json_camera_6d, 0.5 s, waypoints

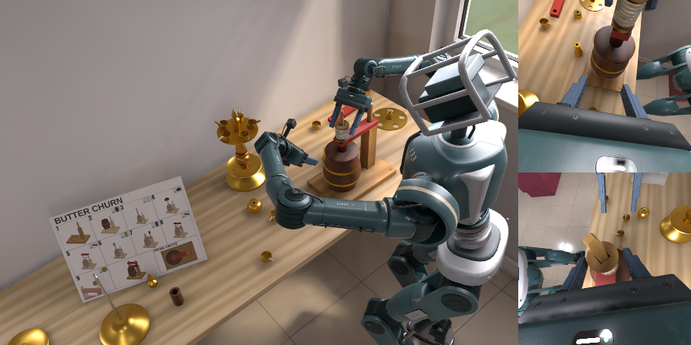R 276 -149 1665, -35 93 13, -79 -36 50, 65. L 156 -52 1648, 64 15 76, 61 51 -61, 62. Base. Camera 2141, -11 -71 -70
{"right": {"position": [0.276, -0.149, 1.665], "rotation": [-0.512, -0.074, -0.856, -0.786, -0.361, 0.501], "gripper": 0.065}, "left": {"position": [0.156, -0.052, 1.648], "rotation": [0.475, -0.850, -0.229, 0.608, 0.505, -0.612], "gripper": 0.062}, "base": [0.000, 0.000, 0.000]}

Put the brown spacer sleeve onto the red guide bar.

{"right": {"position": [0.269, -0.237, 1.720], "rotation": [-0.450, -0.044, -0.892, -0.847, -0.295, 0.442], "gripper": 0.065}, "left": {"position": [0.091, 0.037, 1.602], "rotation": [0.280, -0.956, -0.089, 0.854, 0.291, -0.431], "gripper": 0.062}, "base": [0.000, 0.000, 0.000]}
